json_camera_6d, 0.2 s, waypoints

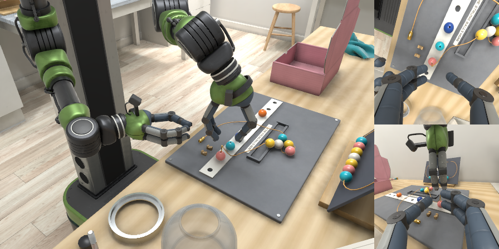R -8 9 735, 99 9 -13, -16 58 -80, 15, tips 0 -17 146, 12 15 146, -12 15 147. L 94 22 707, 0 81 58, 96 16 -23, 34, tips 0 26 145, 12 -25 147, -12 -25 147. Base. Camera 523, 0 -81 -59
{"right": {"position": [-0.008, 0.009, 0.735], "rotation": [-0.001, -0.812, -0.584, -0.157, 0.577, -0.802], "gripper": 0.015, "thumb": [0.000, -0.017, 0.146], "index": [0.012, 0.015, 0.146], "middle": [-0.012, 0.015, 0.147]}, "left": {"position": [0.094, 0.022, 0.707], "rotation": [0.279, -0.560, 0.780, 0.960, 0.158, -0.230], "gripper": 0.034, "thumb": [0.000, 0.026, 0.145], "index": [0.012, -0.025, 0.147], "middle": [-0.012, -0.025, 0.147]}, "base": [0.000, 0.000, 0.000]}

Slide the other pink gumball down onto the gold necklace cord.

{"right": {"position": [-0.008, 0.009, 0.735], "rotation": [-0.003, -0.812, -0.584, -0.157, 0.577, -0.802], "gripper": 0.015, "thumb": [0.000, -0.017, 0.145], "index": [0.012, 0.015, 0.147], "middle": [-0.012, 0.015, 0.147]}, "left": {"position": [0.084, 0.026, 0.718], "rotation": [0.290, -0.559, 0.776, 0.957, 0.165, -0.239], "gripper": 0.034, "thumb": [0.000, 0.026, 0.145], "index": [0.012, -0.025, 0.147], "middle": [-0.012, -0.025, 0.147]}, "base": [0.000, 0.000, 0.000]}
